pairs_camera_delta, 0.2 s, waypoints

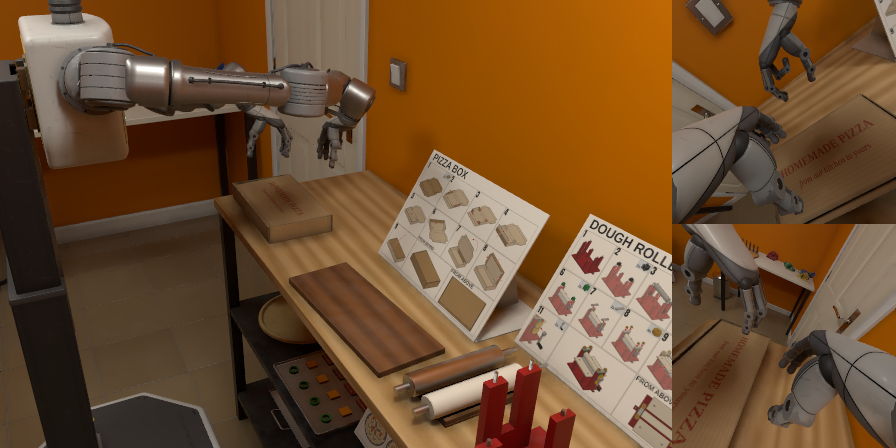R -25 -186 1841, -19 92 35, -28 -39 87, 59, tips 12 13 134, 26 89 135, 7 88 135, -11 44 71. L -194 -204 1852, -10 92 39, -89 9 -44, 89, tips 10 2 134, 25 -104 135, 7 -103 135, -11 -104 131. Base. Camera 810, 0 -90 -44

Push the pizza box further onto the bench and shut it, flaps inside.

done
